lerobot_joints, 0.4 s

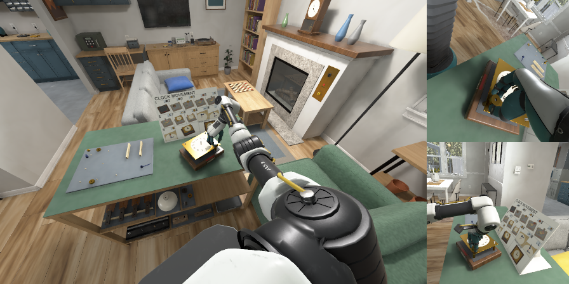R joints 48 28 48 56 -107 -97, 514 -391 101, 0 0 -100, 5 100 0, 20, tips 15 25 125, 24 61 126, 6 61 126, -10 41 65, -21 39 59. Torso joints 444. Base. Head -35 46. Camera 59 -52 698, 57 -40 -72, -58 -81 0
{"j1.pos": 48.3, "j2.pos": 28.2, "j3.pos": 47.9, "j4.pos": 55.8, "j5.pos": -106.7, "j6.pos": -97.0, "grip.pos": 21, "thumb_x.pos": 14.6, "thumb_y.pos": 25.3, "thumb_z.pos": 124.8, "index_x.pos": 23.9, "index_y.pos": 60.5, "index_z.pos": 125.7, "middle_x.pos": 5.9, "middle_y.pos": 60.8, "middle_z.pos": 125.7, "ring_x.pos": -9.6, "ring_y.pos": 40.6, "ring_z.pos": 65.4, "little_x.pos": -21.1, "little_y.pos": 39.3, "little_z.pos": 59.4, "t1.pos": 444.0, "forward.pos": 0.0, "left.pos": 0.0, "turn_left.pos": 0.0, "pan.pos": -35.5, "tilt.pos": 45.8}

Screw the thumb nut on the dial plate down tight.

{"j1.pos": 31.9, "j2.pos": 33.9, "j3.pos": 72.2, "j4.pos": 63.6, "j5.pos": -91.5, "j6.pos": -63.9, "grip.pos": 3, "thumb_x.pos": 16.2, "thumb_y.pos": 40.4, "thumb_z.pos": 121.6, "index_x.pos": 23.1, "index_y.pos": 56.5, "index_z.pos": 123.7, "middle_x.pos": 6.0, "middle_y.pos": 56.2, "middle_z.pos": 124.1, "ring_x.pos": -9.6, "ring_y.pos": 40.6, "ring_z.pos": 62.4, "little_x.pos": -21.1, "little_y.pos": 39.3, "little_z.pos": 56.4, "t1.pos": 444.0, "forward.pos": 0.0, "left.pos": 0.0, "turn_left.pos": 0.0, "pan.pos": -35.4, "tilt.pos": 45.8}
